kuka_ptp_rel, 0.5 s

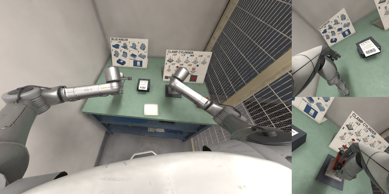R joints 24 39 -34 102 14 -80 62, 657 -326 139, -1 -1 -100, 94 -35 0, 15, tips 15 28 135, 17 72 135, 7 47 73, -11 44 64. L joints 59 42 -77 112 29 -79 88, 642 81 209, 0 0 -100, -100 0 0, 104, tips 9 10 133, 25 -112 135, 6 -113 135, -11 -113 131. Torso joints 867. Base. Camera 127 -12 755, 57 -9 -82, -16 -99 0

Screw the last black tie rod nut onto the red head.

R: PTP_REL {A1 7.89, A2 15.74, A3 -8.08, A4 -5.02, A5 48.96, A6 26.89, A7 -62.22}
R: GRIP(8.0)
R: SET_thumb({thumb_x 0.0, thumb_y 4.2, thumb_z 0.1})
R: SET_index({index_x -0.7, index_y -6.0, index_z 1.0})
R: SET_middle({middle_x 0.0, middle_y 0.0, middle_z 7.7})
R: SET_ring({ring_x 0.0, ring_y 0.0, ring_z 6.9})
L: PTP_REL {A1 0.01, A2 -0.02, A3 0.00, A4 -0.06, A5 0.02, A6 0.03, A7 -0.03}
